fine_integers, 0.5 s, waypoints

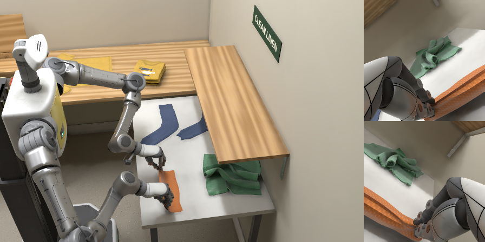R 537 -248 828, 29 0 -96, 96 0 29, 0, tips 17 40 136, 26 52 135, 6 54 135, -11 52 132. L 533 -42 827, 29 0 -96, -96 0 -29, 0, tips 16 -39 136, 25 -53 135, 7 -54 137, -11 -51 132. Base. Camera 443 -1324 2194, 12 76 -64, 99 -15 0
53746,-24823,82755,20640,20608,3063,0,1669,4012,13557,2563,5227,13502,641,5409,13537,-1110,5158,13173,53349,-4169,82718,-20642,20600,-3089,0,1650,-3909,13586,2473,-5293,13525,719,-5352,13691,-1103,-5142,13152,0,0,0

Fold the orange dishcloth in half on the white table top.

48705,-24827,78667,20098,20206,3940,0,1967,6488,12643,2149,3968,13028,597,4798,13210,-1111,5153,13174,48363,-4181,78795,-20142,20108,-3832,0,1941,-6601,12581,2199,-4226,13097,598,-4463,13240,-1104,-5161,13150,-18,-2,-1
